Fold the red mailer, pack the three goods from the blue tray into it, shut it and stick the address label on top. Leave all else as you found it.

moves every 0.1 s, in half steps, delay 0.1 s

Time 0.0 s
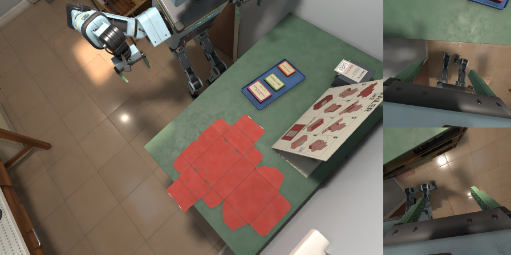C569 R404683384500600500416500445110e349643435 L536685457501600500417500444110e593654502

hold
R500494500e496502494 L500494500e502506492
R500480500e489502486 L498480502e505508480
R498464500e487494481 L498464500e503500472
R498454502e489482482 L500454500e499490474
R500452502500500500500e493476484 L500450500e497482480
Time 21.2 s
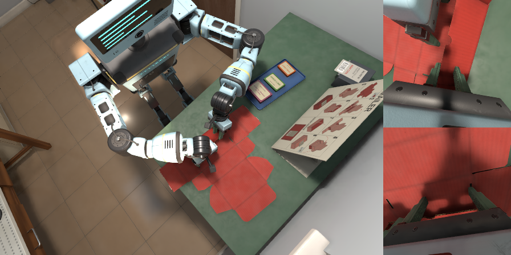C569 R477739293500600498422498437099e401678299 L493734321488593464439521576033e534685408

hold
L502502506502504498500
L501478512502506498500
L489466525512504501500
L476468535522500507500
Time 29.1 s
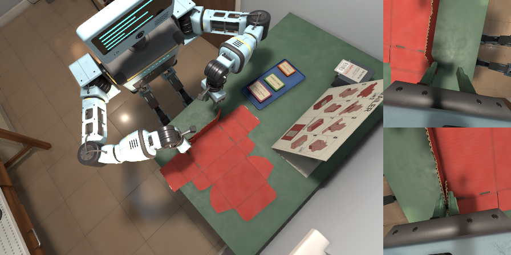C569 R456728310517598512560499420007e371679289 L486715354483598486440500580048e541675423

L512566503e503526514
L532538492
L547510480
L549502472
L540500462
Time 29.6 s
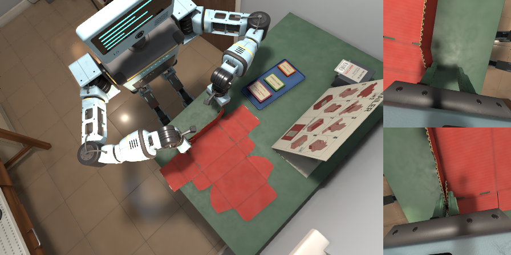C569 R456728310517598512560499420007e371679289 L493730355483598487440500580048e542681427

L528500457
L516500451
L501500446
L485500445e481494447
L470500453e479490447
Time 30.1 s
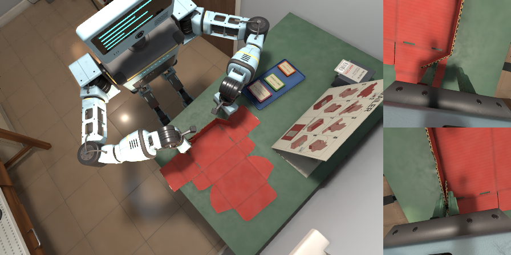C569 R456728310517598512560499420007e371679289 L499730344483598488440499580047e540681419

L460500466
L453502482
L458500492500500500500
L478500497
L494500498500500500460
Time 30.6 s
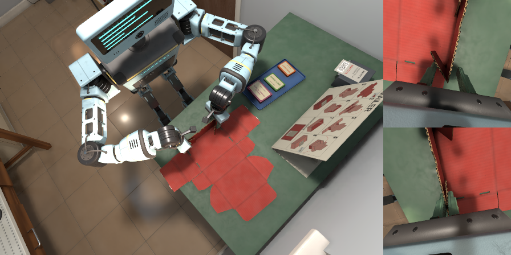C569 R456728310517598512560499420007e371679289 L490730336483598487439500580048e535680409

L498502496500500500460
L496502494500500500460
L498502496500500500472
hold
hold
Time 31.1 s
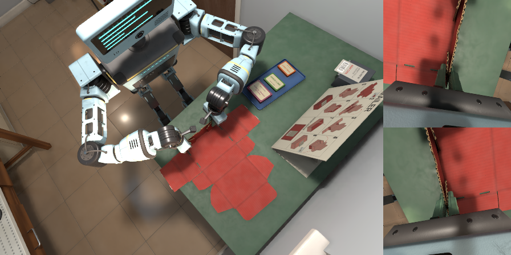C569 R456728310517598512560499420007e371679289 L487729335484598487439500579008e534680407

L500504500
L500510500
L500514500
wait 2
R500508500502498502540 L500508500502504502540
R502502500502498502540 L502502498502504502540
R510500496500498502540 L503500488500504500540
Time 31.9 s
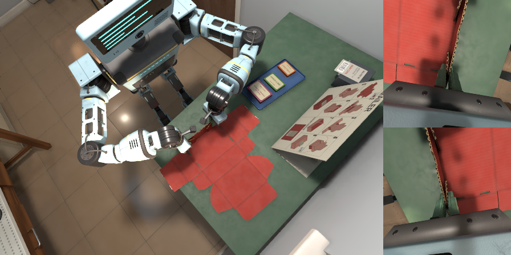C569 R456728310517598512560499420007e371679289 L487729335484598487438500579007e534681407

R520494489500500500540 L505494478498502500540
R523494487500500500540 L505492474500500500540
R523492487500500500540 L507492474500500500540
R519484485 L509484478
R513474485 L509472484
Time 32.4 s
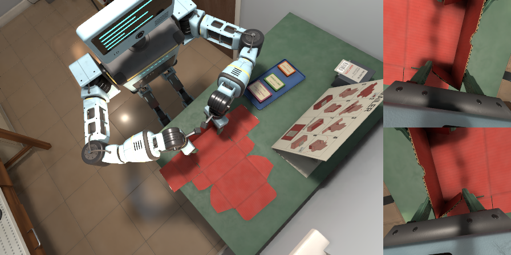C569 R460727307516598513561500421079e376679290 L489728329484598488440500580079e532680404

R510450490 L507450488
R508434490500504500500 L508436490502496502500e496464494
R513444471502524504500 L517444479504476508500
R520466453504546508490 L526464465509456514460
R519484441504556510500e522476507 L532482456511446516460
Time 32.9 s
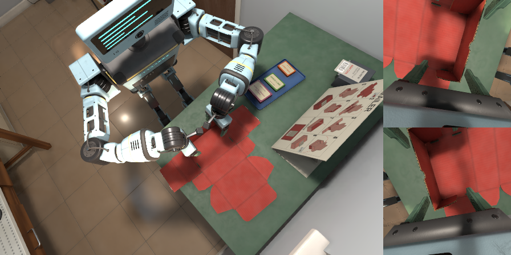C569 R464714303517598512554501416090e379672290 L492715325482598487434498575090e531674401

R515492435504558510500 L534486454513444515460
R511498435502558508500 L534492454511444516460
R507506436502558508500 L534498452511444518500
R507512436504558510500 L536506452511444516500
R505518436504558510500 L534514452511446516500e477500473
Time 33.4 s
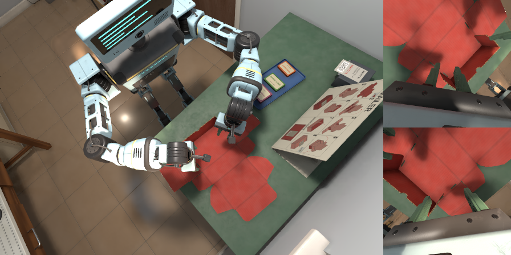C569 R468712286514599507502507400080e385669292 L501712313473595486407478530030e526673394

R503526440502558508500 L530522455509444516500
R503532444502558508500 L528528457509444516500
R502542450504556510500 L522538463511444516500
R502550458504556510500e533516512 L516546467511444516500
R501558470502558508500e522520509 L507554476511444516500
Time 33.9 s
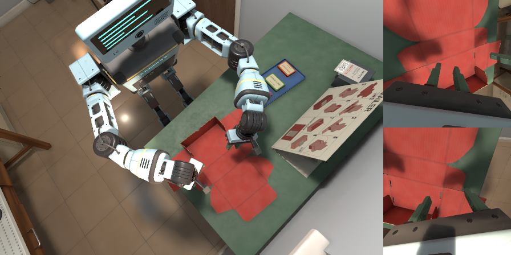C569 R469719270509599505448509415080e392672295 L509718301468593480410464477030e519676387

R501556482502554508500e520524509 L501552484509450516500
R500536494502532506500e510516508 L500530492504470510500
R500514500500510502500 L500512500502488502500
hold
R500500500 L500500500
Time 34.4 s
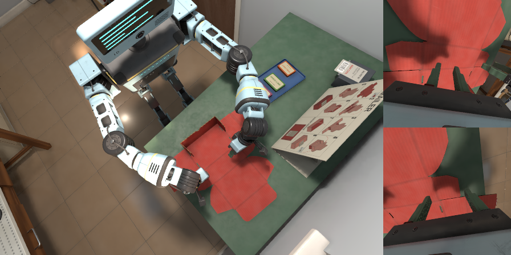C569 R469730265505600504421507439080e397676297 L510728297466591475428458445030e519682387

hold
hold
hold
hold
L498500500
L498500500
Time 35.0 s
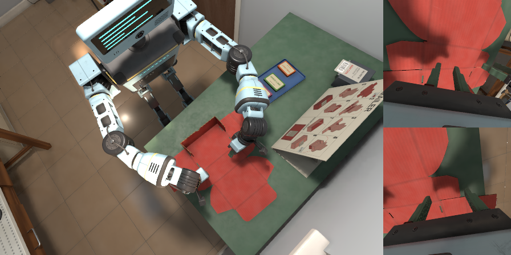C569 R469730265505600504421507439080e397676297 L510728297467591475428458445030e519682387

hold
hold
R500526498 L500528500
R500552496500502500500 L500552498
R502550498 L500548496
R506526502 L500526498
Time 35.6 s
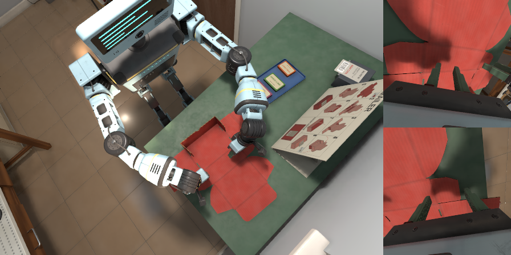C569 R469734265505600504421507439080e397679297 L510733297467591475428458445030e518685386

R515512511 L500520502
R525512519 L502524500
R525510521 L502524500
R519506515
R514500509
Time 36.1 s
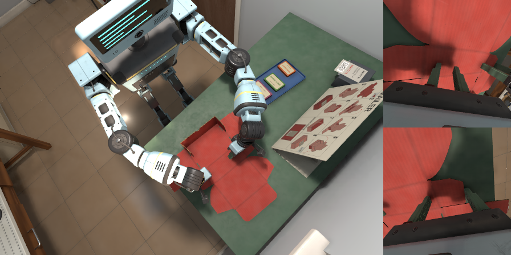C569 R471738266504600502420505440082e401680299 L510738297467591474428458445029e517687386

R514494509
R515484511
R515476511
R517472511
R519470513
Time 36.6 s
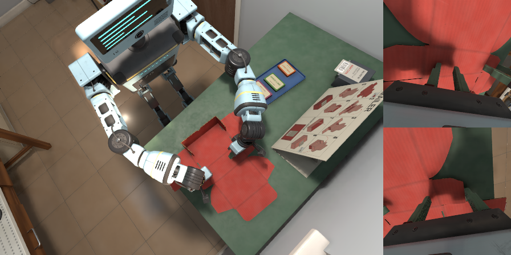C569 R472735267504600503420505440082e401679299 L510738297467591475427459445030e518687386

R523472515
R517482511506498494460
R479512481515498481460e451510472
R446542457524498467460e406536454 Le500504502
R458546466530500461472e414548464
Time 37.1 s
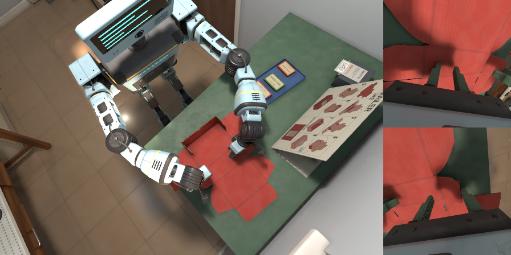C569 R472729267506600504420508440067e398677297 L510738297467591475427459445030e518687386

R491522488528502465500
R516498509515500479500
R523478513504500494500
R529464519498500502500
R539460528498500504500
